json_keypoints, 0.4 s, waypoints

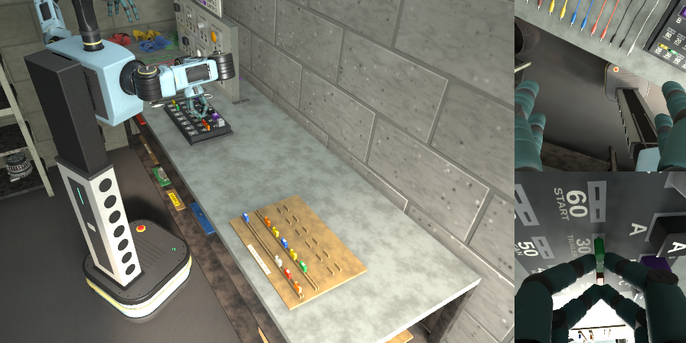R 387 -146 920, -14 -42 -89, 90 -43 6, 1, tips 18 -9 129, 19 8 130, -19 5 131, -19 -4 131. L 401 272 1261, 0 0 -100, 0 -100 0, 112, tips 19 66 131, 19 -66 131, -19 -66 131, -19 66 131. Base. Camera -718 -1222 1828, 64 44 -63, 58 -82 1
{"right": {"points": [403.6, -95.4, 1027.3, 377.4, -141.9, 919.3, 396.4, -150.9, 920.6], "thumb": [17.6, -8.9, 129.2], "index": [18.6, 8.4, 130.3], "middle": [-18.6, 5.1, 130.5], "ring": [-18.6, -3.8, 130.8]}, "left": {"points": [400.9, 272.0, 1381.0, 400.7, 206.1, 1261.1, 400.6, 337.8, 1261.0], "thumb": [18.6, 66.1, 131.0], "index": [18.6, -66.1, 131.0], "middle": [-18.6, -66.1, 131.0], "ring": [-18.6, 66.1, 131.0]}, "base": [0.0, 0.0, 0.000]}

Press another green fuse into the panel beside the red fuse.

{"right": {"points": [403.2, -96.0, 1015.6, 376.9, -143.0, 907.9, 395.0, -151.6, 909.1], "thumb": [18.4, 18.1, 111.7], "index": [19.6, -33.5, 92.5], "middle": [-18.6, -36.8, 91.8], "ring": [-18.6, 38.2, 91.0]}, "left": {"points": [401.6, 271.6, 1381.0, 401.4, 205.9, 1260.9, 401.3, 337.6, 1261.1]}}
